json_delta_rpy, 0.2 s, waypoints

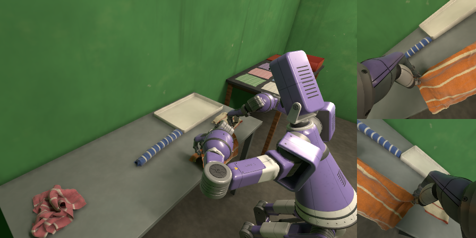R 447 -113 951, -1 0 -100, 100 1 -1, 0, tips 14 40 125, 21 51 126, 3 49 125, -13 47 122. L 445 198 952, -1 0 -100, -100 -1 1, 0, tips 14 -39 124, 22 -48 125, 3 -48 124, -13 -47 121. Base. Camera 18 922 1702, 53 -64 -56, -75 -66 5

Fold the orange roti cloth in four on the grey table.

{"right": {"position": {"x": -1.0, "y": 0.5, "z": 31.1}, "rotation": {"roll": 0.0, "pitch": 0.7, "yaw": 0.0}, "thumb": {"thumb_x": 5.4, "thumb_y": 35.0, "thumb_z": -18.0}, "index": {"index_x": -1.8, "index_y": -21.5, "index_z": -10.5}, "middle": {"middle_x": 1.5, "middle_y": -8.3, "middle_z": -4.6}, "ring": {"ring_x": 0.0, "ring_y": -0.1, "ring_z": 0.0}}, "left": {"position": {"x": -1.4, "y": 0.6, "z": 30.4}, "rotation": {"roll": 0.1, "pitch": 0.7, "yaw": 0.0}, "thumb": {"thumb_x": 6.0, "thumb_y": -32.6, "thumb_z": -16.1}, "index": {"index_x": -3.8, "index_y": 20.1, "index_z": -9.8}, "middle": {"middle_x": 2.3, "middle_y": 8.1, "middle_z": -3.9}, "ring": {"ring_x": 0.0, "ring_y": -0.8, "ring_z": 0.0}}, "base": {"forward": 0.0, "left": 0.2, "turn_left": 0.0}}
